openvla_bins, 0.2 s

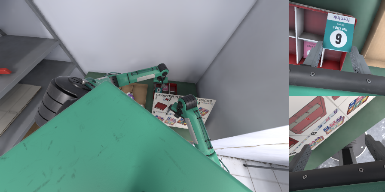R 221 142 672, 0 52 85, 77 55 -34, 110. L 132 -78 868, 1 52 85, -99 -9 6, 56. Base. Camera 1658, 0 -52 -85

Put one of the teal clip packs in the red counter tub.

128 128 128 128 128 128 255 162 129 124 140 130 130 107 128 128 128
